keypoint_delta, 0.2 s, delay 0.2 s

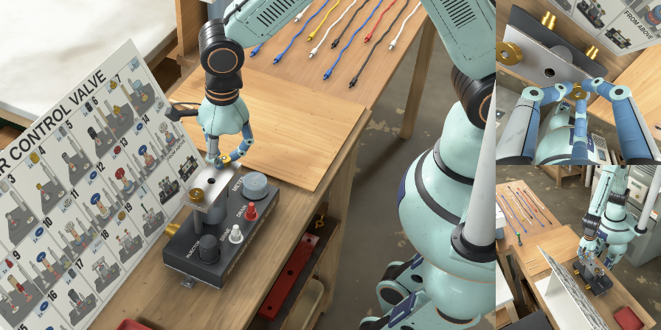R -39 907 930, 0 100 0, 40 0 92, 20, tips 0 -18 146, 17 4 145, -13 13 146. Base. Camera 1067, 1 71 71, 100 -1 0

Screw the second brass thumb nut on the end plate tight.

R501499500497500520504500479t500517492i472502487m514475487
